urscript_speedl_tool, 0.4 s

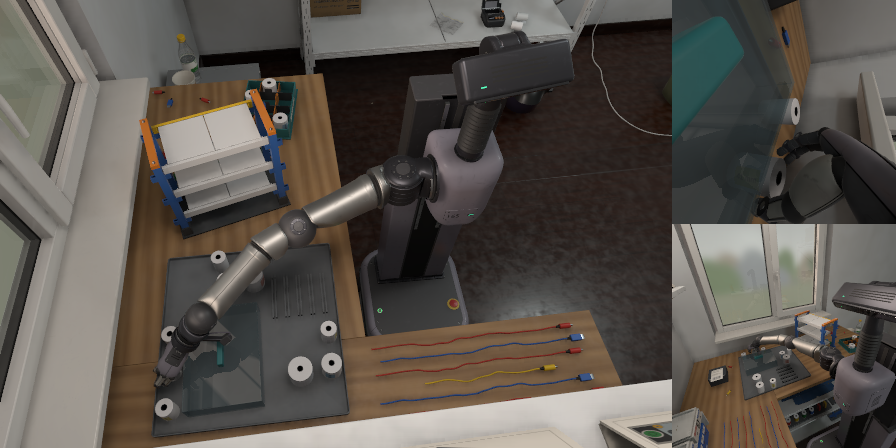R -408 1148 328, -48 86 17, -34 0 -94, 52, tips 12 7 105, 20 72 106, 5 72 106, -8 34 55. Base. Camera 1207, 0 84 54, 100 0 0

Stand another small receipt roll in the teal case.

speedl(in_tool([0.002, -0.001, 0.003, 0.00, 0.00, 0.00]), a=5)
rq_move(130)
set_thumb([0.000, 0.017, 0.000])
set_index([0.000, -0.020, 0.000])
set_middle([0.000, -0.021, 0.000])
set_ring([0.000, 0.000, 0.000])
set_base([0.000, 0.000, 0.000])
